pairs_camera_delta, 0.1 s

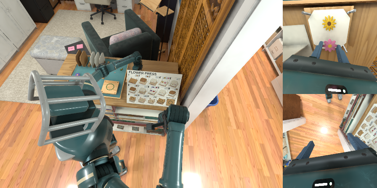R 113 175 633, -1 52 85, -42 -78 47, 110. L -36 -195 1309, -1 52 85, 38 -79 48, 44. Base. Camera 1952, 1 -52 -85

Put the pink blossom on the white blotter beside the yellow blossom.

R: position x=+0 y=+0 z=+0 | L: position x=+0 y=+14 z=+23 rotation rx=+0.4 ry=+0.1 rz=+0.0 grip=-2 | base forward=+0 left=+0 turn_left=+0.0
